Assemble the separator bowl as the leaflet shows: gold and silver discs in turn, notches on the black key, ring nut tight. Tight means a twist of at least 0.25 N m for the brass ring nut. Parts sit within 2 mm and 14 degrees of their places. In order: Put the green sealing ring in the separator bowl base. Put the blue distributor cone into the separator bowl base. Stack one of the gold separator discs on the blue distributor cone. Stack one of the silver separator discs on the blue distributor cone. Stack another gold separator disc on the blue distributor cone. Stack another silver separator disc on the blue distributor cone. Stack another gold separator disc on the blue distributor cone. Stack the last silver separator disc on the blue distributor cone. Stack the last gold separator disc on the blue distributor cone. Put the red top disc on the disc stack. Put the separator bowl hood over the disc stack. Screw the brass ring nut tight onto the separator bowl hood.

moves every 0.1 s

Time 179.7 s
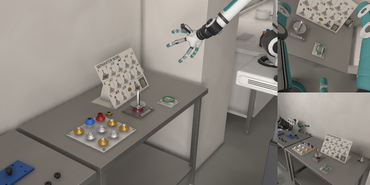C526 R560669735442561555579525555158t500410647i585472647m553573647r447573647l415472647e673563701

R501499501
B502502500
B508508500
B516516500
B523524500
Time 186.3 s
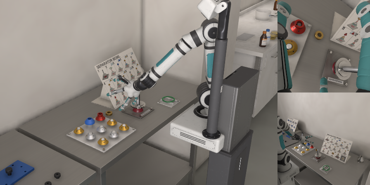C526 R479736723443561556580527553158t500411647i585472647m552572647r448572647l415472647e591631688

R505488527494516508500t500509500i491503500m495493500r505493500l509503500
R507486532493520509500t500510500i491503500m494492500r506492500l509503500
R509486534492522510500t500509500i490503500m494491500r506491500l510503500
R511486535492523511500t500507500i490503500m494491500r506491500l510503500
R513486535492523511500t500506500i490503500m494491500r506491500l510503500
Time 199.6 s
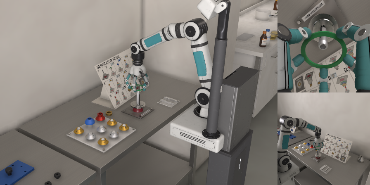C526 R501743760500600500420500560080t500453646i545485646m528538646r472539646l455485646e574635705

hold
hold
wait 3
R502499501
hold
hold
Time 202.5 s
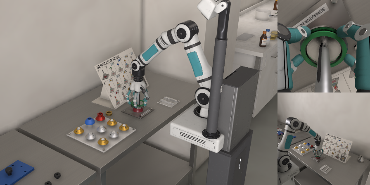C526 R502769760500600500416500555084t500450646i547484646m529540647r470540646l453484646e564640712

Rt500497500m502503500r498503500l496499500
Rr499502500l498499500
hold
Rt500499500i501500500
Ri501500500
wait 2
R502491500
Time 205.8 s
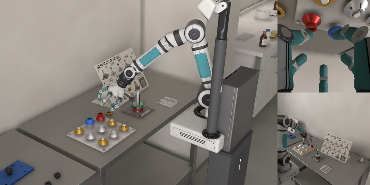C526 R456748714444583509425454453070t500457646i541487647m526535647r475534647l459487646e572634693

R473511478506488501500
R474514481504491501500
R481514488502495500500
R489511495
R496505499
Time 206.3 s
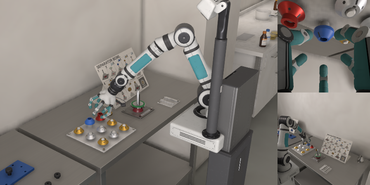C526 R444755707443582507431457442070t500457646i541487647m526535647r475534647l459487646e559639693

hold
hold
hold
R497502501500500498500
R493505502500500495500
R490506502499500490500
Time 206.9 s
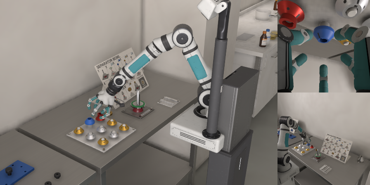C526 R443757708446584507429460442070t500457646i541487647m526535647r475534647l459487646e556641693

R489505501498500487500
R488506502498500485500
R488507502498500483500
R488508502498500482500
R489510501498500483500
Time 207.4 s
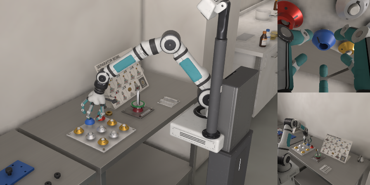C526 R436761708474597503420480443070t500457646i541487647m526535647r475534647l459487646e541650695

R490511501498500483500
R492511501498500484500
R496513501498500488500
R499514501499500493500t500501500i498501500m499499500r501499500l501501500
R500513500500500497500t500504500i495502500m497496500r503496500l504502500
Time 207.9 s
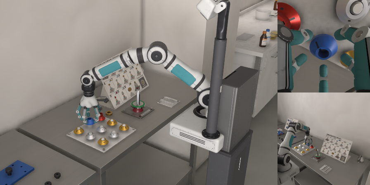C526 R433769709499600500417499444070t500457646i541487647m526535647r475534647l460487646e526665697

R501510500t500508500i495502500
R501506500t500509500i495502500m497496500r503496500l504501500
Rt500504500i495502500m497496500r503496500l505501500
Rt500504500i495501500m497496500r503496500
Rr503497500l504501500
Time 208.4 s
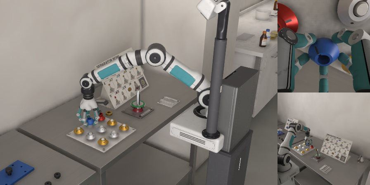C526 R432772709500600500417500444056t500465646i534489647m521529647r478529647l465489647e525667697

Rt500504499i494502498m496495498r504495498l505502498
Rt500508497i487504494m492490495r508490495l512504495
Rt500512495i483506492m490486493r510486493l516505493
R502491500
R502482501i484506493r510486493
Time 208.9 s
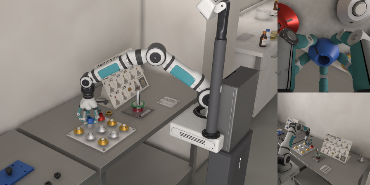C526 R432770709500600500417500444052t500467646i532490646m520527646r480528646l467489646e525666697

R504473502500501500500m490486493l515505494
R509467505500503500500
R518466513500508500500
R528469520500513500500
R532476523500516500500
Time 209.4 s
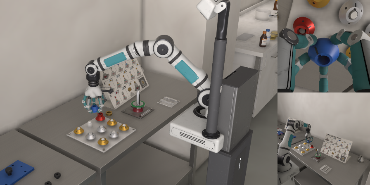C526 R441754715499600500410500457051t500467646i531490646m520527646r480528646l467489646e535656698

R532482524500517500500
R532486524500518499500
R533487524500518499500
R533488524500518500500
R533488524500518500500
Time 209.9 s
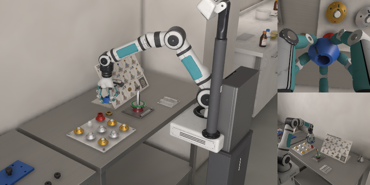C526 R459747728499600500400499490051t500467646i531490646m520527646r480527646l467489646e549646702

R533488524500518499500
R533488524500517499500
R534489524500517500500
R534491524500518500500
R534492524500518500500m491486494r510486493l515506494
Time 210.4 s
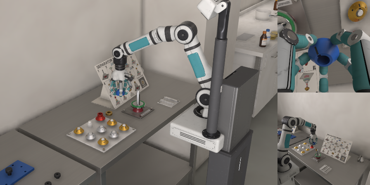C526 R475742740499600500402499521051t500467646i531490646m520527646r480527646l467489646e562639703

R534494525500518499500
R535496525500518499500
R535498525500517500500
R535500525500513500500
R533502524500509499500
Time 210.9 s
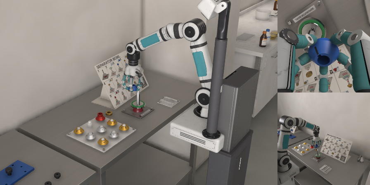C526 R496741755499600499414500552051t500467646i532490646m520527646r480528646l467489646e572636704

R526503519501505499500
R517503513
R509500506
hold
hold
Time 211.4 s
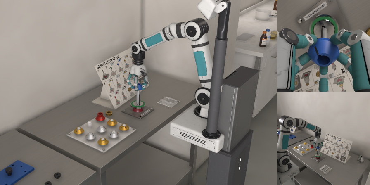C526 R502742760500600500416500554051t500467646i532490646m520527646r480528646l467489646e575635704

hold
R501506500500502500500t500512495i485507493r509485493l515507494
R501513500500503500500
R501517500
R501519499
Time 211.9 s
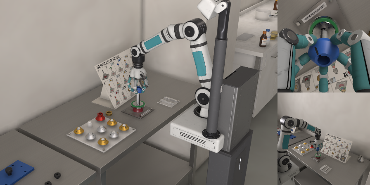C526 R502748760501600500417500556051t500467646i532490646m520527646r480528646l467489646e573636705

R501522500
R502525500500500501500
R502526500
R501525500
R501522500
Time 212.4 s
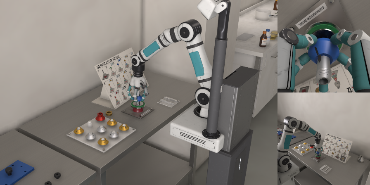C526 R502762760500600500417500556051t500467645i532490646m520527646r480528646l467489646e567638710

R502517500
R502512500
R501508500t500509497i488505496m494489496r507489495l511505496
R501504500t500503499i496502499m498496499r502496499l504502499
Rt500499500i501500500m500501500r499500500l499500500
hold
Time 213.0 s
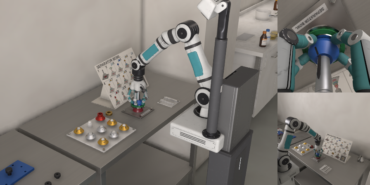C526 R502767760500600500417500556054t500466646i533489646m521529646r479529646l466489646e565640712

Rt500499500i501500500m501500500r500501500
Rt500499500i501500500m501501500l499500500
Rt500497500i503499500m502502500r498503500l497499500
Rt500497500m502503500
Rt500497500i503499500m502503500r497503500l497499500
Rt500499500i503499500m502503500r498503500l497499500
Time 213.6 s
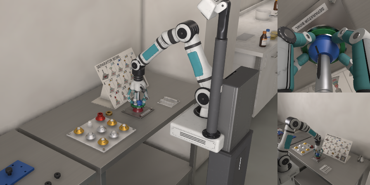C526 R502767760500600500417500556061t500462646i535489646m523531646r477531646l463488646e565640712

Ri503499500
hold
Rt500501500l499500500
hold
Rm500499500
R501499500r500500501l501500500
R501492500r500499500
R501481500i499501500m499499500l502501500
R502468500t500498500i500500501l501500500
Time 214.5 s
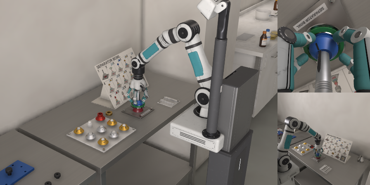C526 R502764760500600500417500556061t500463646i537488646m523531646r476532646l463488646e566639711

R502458500t500496501i502499501m501502501r499501501l498500501
R500451498t500494501i504499501m502503501r499503501l496499501
R497451493500500501500m502503501
R490468477500501505500r499502500
R483489460501501509500i501499500
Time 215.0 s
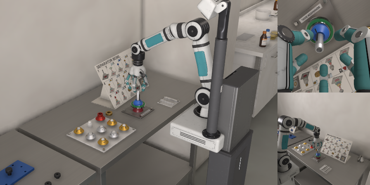C526 R499741755496600501418496557068t500458647i540487647m525534647r475534647l460487647e577634702

R479504453502501512500m501501500
R479511452502501514500
R480514453502501515500
R479515454502501516500
R478518455502501516500
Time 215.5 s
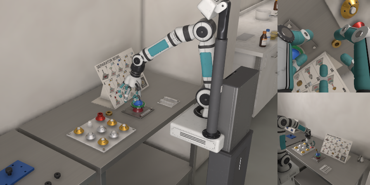C526 R486747729471596506423473558070t500457647i541486647m525535647r475535647l460487647e584632693

R478521457502501516500
R478523464501500513500
R479524473501500510500
R485521485
R490516494
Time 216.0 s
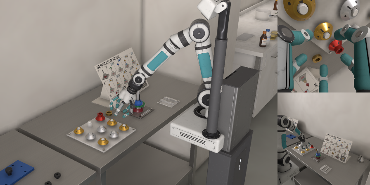C526 R474759712453588510430457557070t500457647i541486647m525535647r475535647l460487647e576633692

R496508499
R500502500
hold
hold
R497503501499500498500
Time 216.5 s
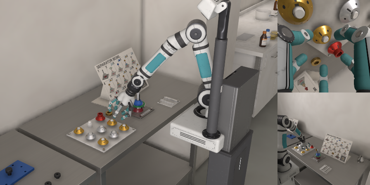C526 R472761712453588509431456557070t500457647i541486647m525535647r475535647l460487647e573634693

R493506502499500495500
R490507503498500490500
R490507502497500486500
R489509502497500484500
R489511503497500482500
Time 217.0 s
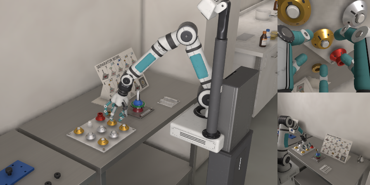C526 R468765712469595506424471559070t500457647i541486647m525535647r475535647l460487647e561638695

R490512503497500482500
R492513502497500484500
R496514501497500488500
R499515500498500491500t500502500i498501500m499498500r501498500l502500500
R500513500t500505500i495502500m497496500r503496500l505501500
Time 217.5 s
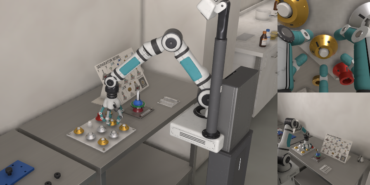C526 R464774713499600500420500560070t500458647i540487647m525535647r475534647l460487647e544648698

R500510500t500505500
R502506500t500505500i495502500m497496500r503496500l505502500
R502503500t500505500i495502500m497496500r503496500l505502500
Rt500502499i498501499m498498499r501498499l502501499
Rt500505499i493502498m495494498r505494498l506502498
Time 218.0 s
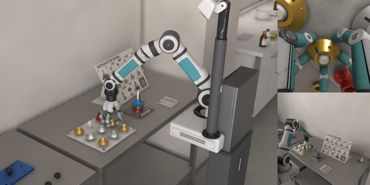C526 R464777713500600500420500560056t500464646i534489646m521529646r478529646l466489646e542650699

Rt500508496i488504495m492490495r508490495l512504495
Rt500511496i485505494m491487494r510487494l515505494
R501498501l514505495
R501491501r509488495
R502483500
R502475501
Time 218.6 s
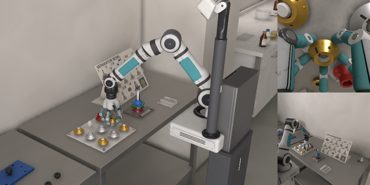C526 R464774713500600500420500560054t500466646i533489646m521528646r479528646l467489646e544648698

R504468503
R510463511
R517462520
R523464527500499500500
R526469531
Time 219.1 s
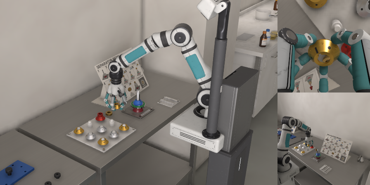C526 R470755721499600500419499559054t500466646i533489646m521528646r479528646l467489646e556641699

R528474534
R529476536500499499500
R530480536
R531484537
R532489538
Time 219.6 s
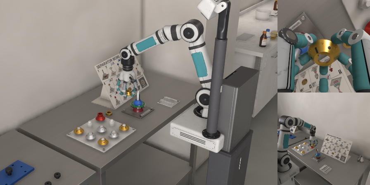C526 R488743743500600499418500558054t500466646i533489646m521528646r479528646l467489646e569636701

R532493539501499500500
R529497535
R525501530
R519503522
R513502514
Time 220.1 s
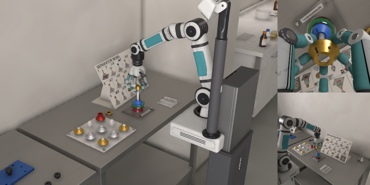C526 R501743759499600500418500557054t500466646i533489646m521528646r479528646l467489646e574635704

R507500507
hold
hold
hold
R501506500m490489495l513504495
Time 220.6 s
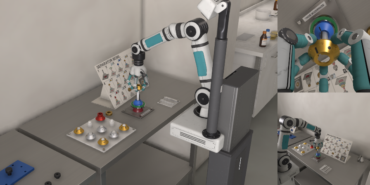C526 R502743760500600500418500557054t500466646i533489646m521528646r479528646l467489646e575635704

R501513500
R501516500
R501517500
R502520499
R502523500
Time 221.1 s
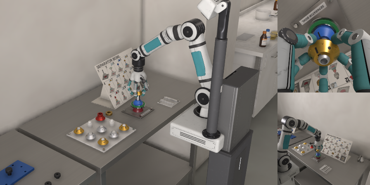C526 R502754760500600500418500557054t500466646i533489646m520528646r479528646l467489646e571637707

R501524500
R501524500
R502520500
R502515500
R501510500
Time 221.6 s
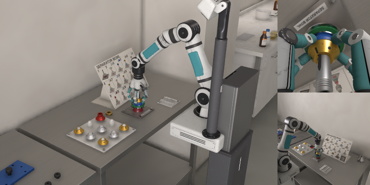C526 R502765760500600500418500557054t500466646i533489646m520528646r479528646l467489646e566639711

R501508500t500507498i490503497m493491497r507491497l510504497
Rt500502499i496501499m498497499r503497499l504501499
Rt500499500i501500500m500501500r500501500l499500500
hold
Rt500499500i501500500m500501500r500501500l499500500
Rt500499500i501500500m500501500r499500500
Rt500497500i502499500m501502500r498502500l498499500
Ri502499500m502502500l497499500
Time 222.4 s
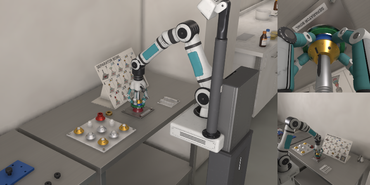C526 R502767760500600500418500557060t500462646i535489646m522531646r477530646l465488646e565640712

Rm501501500l498499500
Rt500499500i502499500m501501500
Rt500499500r500501500l499500500
hold
Ri501500500r500501500l499500500
Rt500499500
Rl499500500
R501498500
R501491500m501501500
R501482500
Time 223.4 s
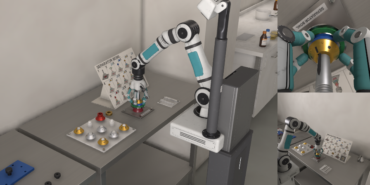C526 R502766760500600500418500557064t500460646i538488646m523532646r476532646l462488646e566639711

R502470500
R501459500t500497500i503499500m502502500r499502500l497499500
R500452498
R498452494500500501500
R492467482504499506500m500501500r499501500
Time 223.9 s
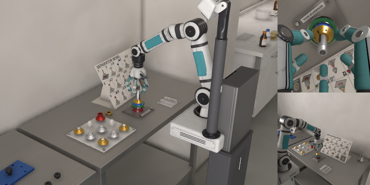C526 R501743759499600501418499557069t500457646i540487646m525534646r475534646l459487646e575635704

R486485470507497511500
R485497466508496514500
R485502468508496516500
R485505469507495516500
R486507469506495516500
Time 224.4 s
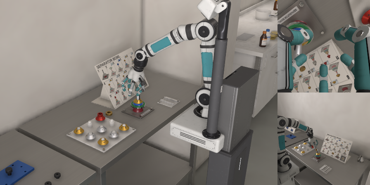C526 R491741742473595514418470549070t500457646i541487646m525535646r475534647l459487646e587632692

R486508469505495517500
R485507468504494517500
R482509464502493512500
R478510459498492507500
R475512456496491504500
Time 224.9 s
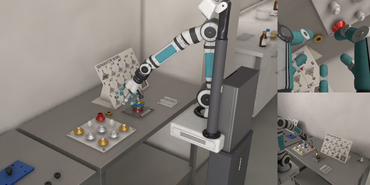C526 R480746722449585514423448538070t500457646i541487646m525535646r475534647l459487646e590631690

R475512456495491501500
R474513457496492500500
R474516459498492499500
R475519464499494499500
R477519472500496500500
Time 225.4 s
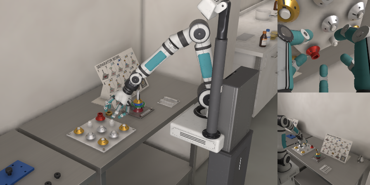C526 R466754699449586503418450529070t500457646i541487646m525535646r475534647l459487646e575634690

R483517484500498500500
R490514494
R496507499
hold
hold
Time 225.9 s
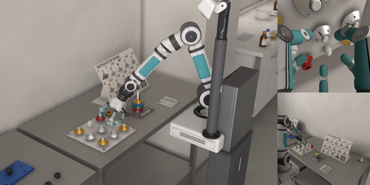C526 R460761695449586503418450528070t500457646i541487646m525535646r475534647l459487646e566636690

hold
R498502500500500498500
R494505500499500495500
R491506501499500492500
R491506501500500489500
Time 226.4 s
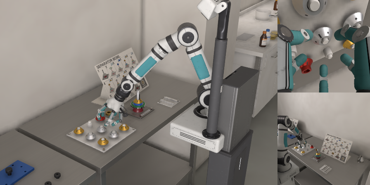C526 R457763695455589502415456528070t500457646i541487646m525535646r475534647l459487646e561638690

R490507501500500486500
R489508500499500484500
R490509501499500483500
R491509501499500484500
R492510500499500485500
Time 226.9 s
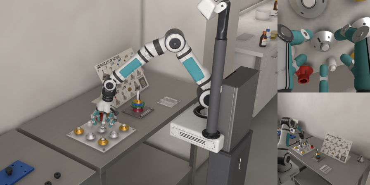C526 R452768695483599501405484528070t500457646i541487646m525535646r475534647l459487646e545646691

R495511500500500486500
R497513500500500490500
R499514500500500494500i499500500m499499500r501499500l501500500
R501512500t500504500i496501500m497496500r503496500l504501500
R501509500t500508500i492502500l508502500
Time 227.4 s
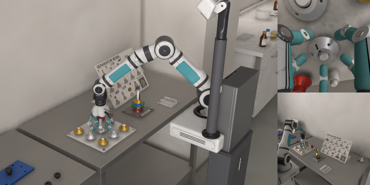C526 R450776695500600500404500528068t500457646i540487646m524534646r475534646l460487646e535655691

R501505500t500509500i496501500m497496500r503496500l504501500
Rt500504500i496502500m497496500r503496500l504501500
Rt500503500i496502500m497496500r503496500l504502500
R501499501i496501499m498497499r502497499l504501499
Rt500506498i491503497m495493497r505493497l508503497
Rt500510496i487504494m492489494r509488494l513504494
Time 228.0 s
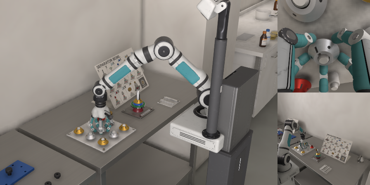C526 R450777695500600500404500528056t500465646i534489646m521529647r478529647l466489646e534656691

R502498500i487504495m492489495l513504495
R502490500
R501481500
R503472502
R506465506500501500500
